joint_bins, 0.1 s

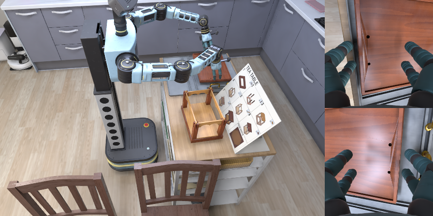R joints 84 5 -90 50 -94 65 -41, 636 20 79, 25 25 -94, -3 -97 -26, 79, tips 19 -48 131, 19 47 131, -19 48 131, -19 -48 132. L joints 88 41 -97 61 -76 64 -74, 644 265 81, 24 -26 -94, -3 -96 26, 79, tips 18 48 131, 19 -48 131, -19 -48 131, -19 48 131. Torso joints 677. Base. Camera 155 -1130 1076, 7 66 -75, 99 -11 0

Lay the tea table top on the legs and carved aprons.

128 128 128 128 128 128 128 182 128 128 128 128 128 128 128 128 128 128 128 128 128 128 128 128 128 128 128 181 128 128 128 128 128 128 128 128 128 128 128 128 128 128 128 128
